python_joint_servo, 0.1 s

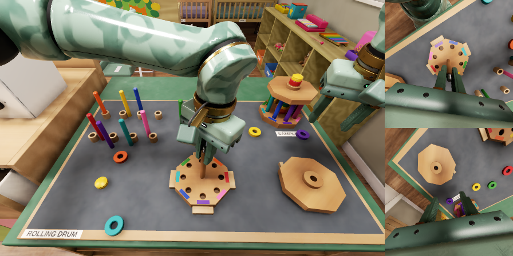R joints 143 61 -116 119 -109 108 -137, 455 -295 191, 9 -4 -100, 41 91 0, 51. L joints 124 5 -102 100 -96 98 -163, 407 -27 130, -7 7 -99, 68 73 0, 13. Torso joints 227. Base. Head 0 46. Camera 195 0 441, 69 0 -72, 0 -100 0
right.servo_j([2.500, 1.064, -2.025, 2.070, -1.899, 1.879, -2.385])
right.gripper.move(0.051)
left.servo_j([2.164, 0.093, -1.779, 1.744, -1.677, 1.704, -2.852])
left.gripper.move(0.013)
torso.move(0.227)
base.move(0.000, 0.000, 0.000)
head.move(0.000, 0.811)

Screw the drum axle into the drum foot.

right.servo_j([2.500, 1.064, -2.025, 2.068, -1.899, 1.879, -2.385])
left.servo_j([2.165, 0.089, -1.784, 1.743, -1.678, 1.701, -2.902])
left.gripper.move(0.000)
